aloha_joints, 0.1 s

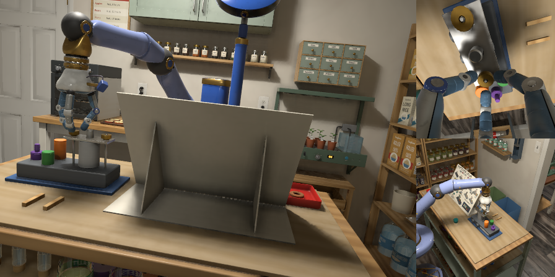R joints -3 40 -9 48 5 92 21, 628 -11 166, 0 -1 -100, 91 -42 1, 29, tips 0 -22 147, 19 11 146, -20 12 147. Torso joints 499. Base. Camera 1144 658 313, -87 -45 -18, -47 88 11
[-0.058, 0.707, -0.163, 0.842, 0.095, 1.598, 0.368, 0.20, 0.000, -0.022, 0.147, 0.019, 0.011, 0.146, -0.020, 0.012, 0.147, 0.499, 0.000, 0.000, 0.000]

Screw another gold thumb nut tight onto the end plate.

[-0.013, 0.703, -0.069, 0.847, 0.043, 1.591, -0.104, 0.20, 0.000, -0.022, 0.146, 0.019, 0.012, 0.147, -0.019, 0.012, 0.147, 0.499, 0.000, 0.000, 0.000]
